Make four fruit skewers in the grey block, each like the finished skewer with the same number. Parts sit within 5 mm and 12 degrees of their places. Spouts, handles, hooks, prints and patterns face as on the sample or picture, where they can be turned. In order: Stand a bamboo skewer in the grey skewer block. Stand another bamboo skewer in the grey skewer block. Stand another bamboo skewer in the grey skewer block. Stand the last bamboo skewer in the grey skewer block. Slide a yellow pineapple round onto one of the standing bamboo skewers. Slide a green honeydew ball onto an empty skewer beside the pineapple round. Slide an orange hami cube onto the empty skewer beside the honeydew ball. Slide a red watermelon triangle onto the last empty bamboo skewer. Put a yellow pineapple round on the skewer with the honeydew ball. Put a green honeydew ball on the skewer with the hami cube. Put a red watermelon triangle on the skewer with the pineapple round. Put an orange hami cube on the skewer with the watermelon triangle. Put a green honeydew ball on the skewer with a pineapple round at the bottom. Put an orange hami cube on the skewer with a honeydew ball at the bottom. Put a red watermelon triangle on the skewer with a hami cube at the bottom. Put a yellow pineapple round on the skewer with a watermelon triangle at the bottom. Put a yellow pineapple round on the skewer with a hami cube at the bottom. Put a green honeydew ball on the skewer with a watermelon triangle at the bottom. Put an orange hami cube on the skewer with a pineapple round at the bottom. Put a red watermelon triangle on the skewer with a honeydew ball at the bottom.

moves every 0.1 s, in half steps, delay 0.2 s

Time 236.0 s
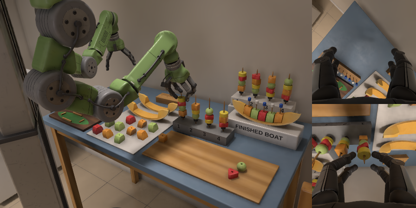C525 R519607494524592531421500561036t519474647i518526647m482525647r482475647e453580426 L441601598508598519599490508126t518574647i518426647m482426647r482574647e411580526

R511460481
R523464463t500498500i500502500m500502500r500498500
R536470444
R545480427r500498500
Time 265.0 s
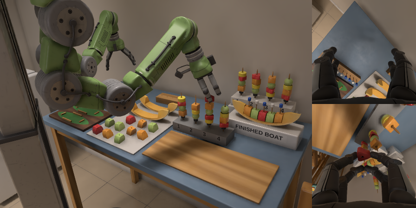C525 R542595467539592498504501600025t518480646i518521646m482507642r482493642e462576430 L441601598508598519599490508126t518574647i518426647m482426647r482574647e411580526

R471484546
R482492531
R493498520
hold
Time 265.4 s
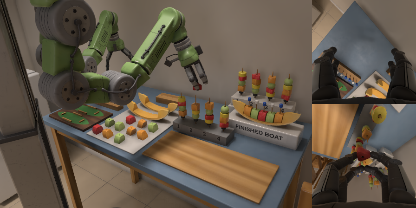C525 R534590481539592495511500599025t518480646i518521646m482507642r482493642e463572437 L441601599508598519599490508126t518574647i518426647m482426647r482574647e411580526

R502500500
hold
hold
R498500496
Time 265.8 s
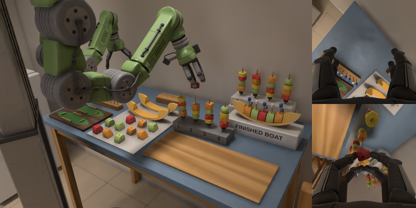C525 R533590484539592496511500599025t518480646i518521646m482507642r482493642e463572438 L441601598508598519599490508126t518574647i518426647m482426647r482574647e411580526

hold
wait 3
R500510496500504500500
R500522494500508500500
R500528494
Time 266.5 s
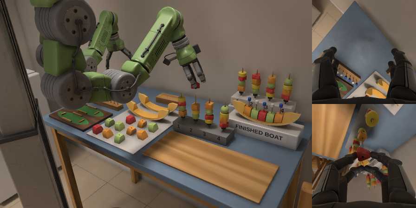C525 R533591484539592496511500599025t518480646i518521646m482507642r482493642e463572438 L441601598508598519599490508126t518574647i518426647m482426647r482574647e411580526

R500528496
R498526498
R498526498
R498526498
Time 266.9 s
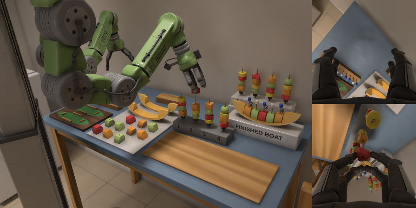C525 R533596484538592494514500599025t518480646i518521646m482507642r482493642e463575438 L441601598508598519599490508126t518574647i518426647m482426647r482574647e411580526

R498528496
R498538496
R500542496
R498536498
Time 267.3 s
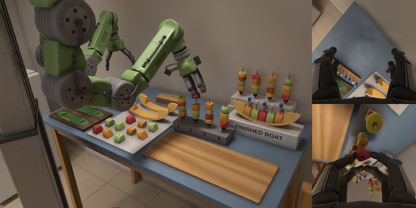C525 R533602484538592495514500599025t518480646i518521646m482507642r482493642e462578437 L441601598508598519599490508126t518574647i518426647m482426647r482574647e411580526

R498524498t500509497i500487496
R498508496t500503499i500495499m500499500r500501500
R498502496t500499500i500501500m500501500r500499500
Rt500498500i500501500m500502500r500498500
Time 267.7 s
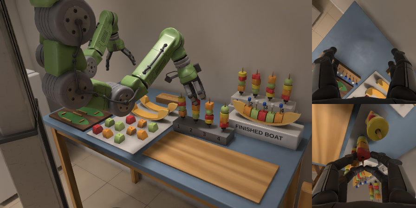C525 R533608484539592495514500599025t518480646i518521646m482507642r482493642e461582435 L441601598508598519599490508126t518574647i518426647m482426647r482574647e411580526

Rt500498500i500501500m500502500r500498500
R500498498t500498500i500502500m500503500r500497500
Rt500495500i500505500m500508501r500492501
Ri500504500m500512503r500487503
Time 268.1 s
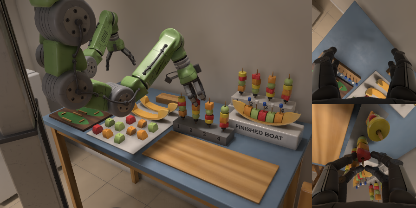C525 R533609483538592494514500599030t518478646i518523647m482509642r482492642e461582435 L441601598508598519599490508126t518574647i518426647m482426647r482574647e411580526

Rt501498500i500502500m500513503r500487503
R498494498i500499500m500510503r500490503e506508504
R498488498r500494502
R500476498m500503501
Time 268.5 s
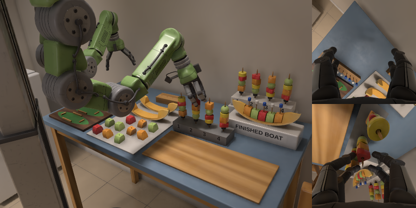C525 R533609483538592494514500599038t518473646i518527647m482519644r482480645e461582435 L441601598508598519599490508126t518574647i518426647m482426647r482574647e411580526

R498460496500496500500m500502501
R496456494500486502500r500499500
R495462492500474504500
R495470492500466504500
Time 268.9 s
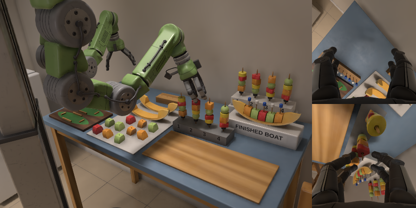C525 R533603483539592495513500599036t519474646i518526647m482525646r482475646e462581436 L441601598508598519599490508126t518574647i518426647m482426647r482574647e411580526

R497478492500464504500
R497480492500464506500
R495480492500464506500
R495480492500464506500
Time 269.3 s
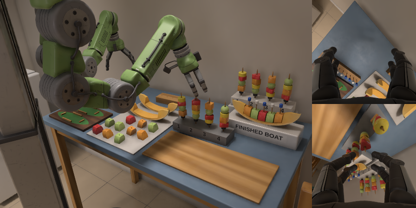C525 R532597482536593504490500599036t519474646i518526647m482526647r482474646e462578434 L441601598508598519599490508126t518574647i518426647m482426647r482574647e411580526

R495482492498464506500
R495480492498466504500
R495482492498466504500
R497482492498464506500
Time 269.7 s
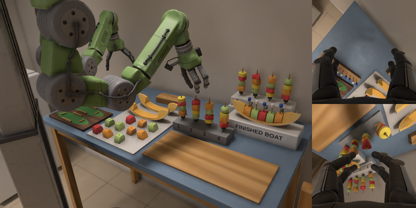C525 R531592481530595512462500593036t519474646i518526647m482526647r482474646e463575432 L441601598508598519599490508126t518574647i518426647m482426647r482574647e411580526

R497482492498464506500
R494480494498464504500
R494482494496466504500
R496482494496470504500
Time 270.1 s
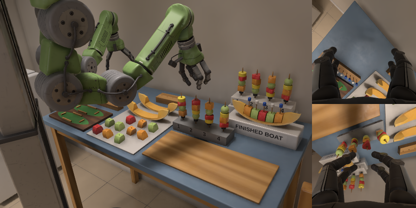C525 R530589480522596517439500579036t519474646i518526647m482526647r482474646e464570431 L441601598508598519599490508126t518574647i518426647m482426647r482574647e411580526

R496482494498478502500
R496486494500486500500t500494500i500506500m500506500r500494500
R498492496500494500500t500493500i500507500m500507500r500493500
Re508504505
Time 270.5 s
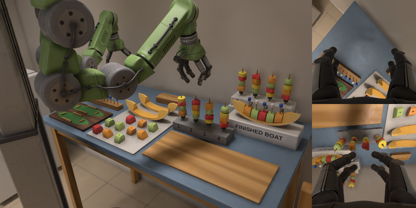C525 R529585479516597519423500563036t519474646i518526647m482526647r482474646e465564431 L441601598508598519599490508126t518574647i518426647m482426647r482574647e411580526

hold
hold
hold
hold
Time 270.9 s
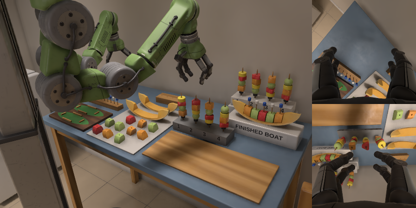C525 R529584479515597519421500561049t519467646i518532647m482532647r482468646e466564431 L441601598508598519599490508126t518574647i518426647m482426647r482574647e411580526

hold
R498498498
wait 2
R492498493t500497500i500503500m500503500r500497500
R485496489t500492500i500509500m500509500r500491500
R471498478504500496500t500488500i500512500m500512500r500488500e477522482 Le500498500
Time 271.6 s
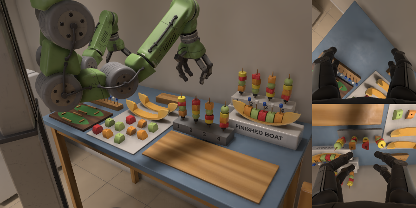C525 R529584479515597519421500561050t519467646i518533647m482533647r482467646e466564431 L441601598508598519599490508126t518574647i518426647m482426647r482574647e411580526

R458498469511500493500r500490500
R445500458515500489500
R437502450517500487500
R437504452517500487500
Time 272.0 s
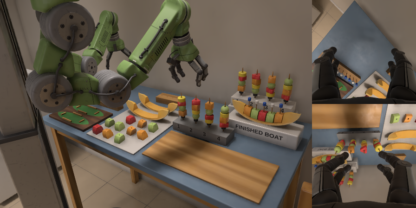C525 R522583474519595525421500562073t519455646i518544647m482544647r482456647e460569427 L441601598508598519599490508126t518574647i518426647m482426647r482574647e411580526

R443502458515500489500m500501500e425534455 Le500498500
R456502469511500493500
R471502478
R485500487502498500500
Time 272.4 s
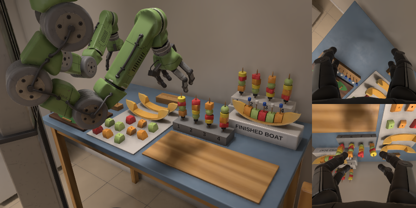C525 R510584465528589536421500562074t519454646i518545647m482545647r482455646e444579416 L441601598508598519599490508126t518574647i518426647m482426647r482574647e411580526

hold
R498500498
hold
R498500498
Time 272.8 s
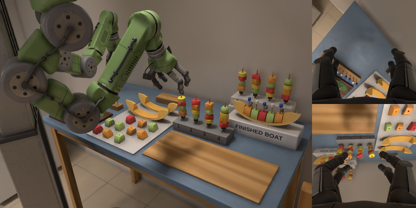C525 R507584463529588538421500561074t519454646i518545647m482545647r482455646e439581414 L441601598508598519599490508126t518574647i518426647m482426647r482574647e411580526

hold
hold
hold
hold
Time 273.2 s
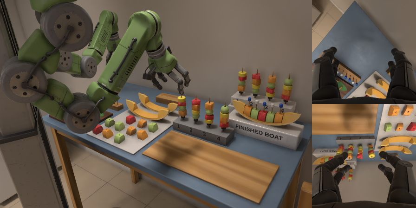C525 R507584463529588537421500561074t519454646i518545647m482545647r482455646e439581414 L441601598508598519599490508126t518574647i518426647m482426647r482574647e411580526

hold
hold
hold
hold
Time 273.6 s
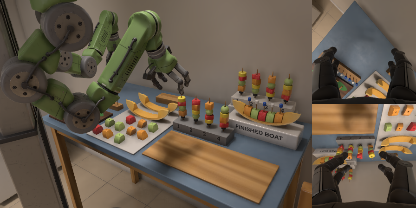C525 R507584463529588537421500561074t519454646i518545647m482545647r482455646e439581414 L441601598508598519599490508126t518574647i518426647m482426647r482574647e411580526

done
